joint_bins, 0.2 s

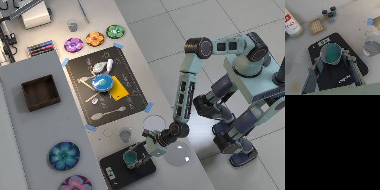R joints -2 58 43 82 -104 53 -76, 745 231 60, 73 -15 -67, -21 -98 -1, 56. Torso joints 236. Camera 975 1023 1732, -20 -54 -82, -93 37 -2

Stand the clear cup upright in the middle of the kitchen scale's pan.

128 129 127 128 127 128 129 98 128
